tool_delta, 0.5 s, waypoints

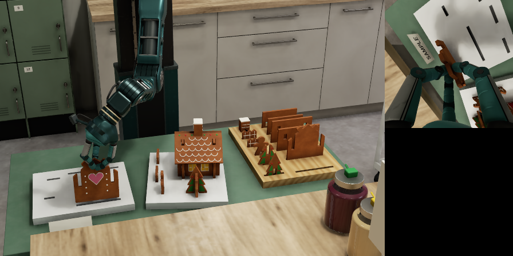R -291 869 1397, -26 97 1, 71 18 68, 4, tips 0 -8 149, 14 8 152, -6 3 152. Base. Camera 1030, 0 47 88, 100 1 0

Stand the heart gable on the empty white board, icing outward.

R496499508497499502496t500506497i483490490m515491490 B500500500
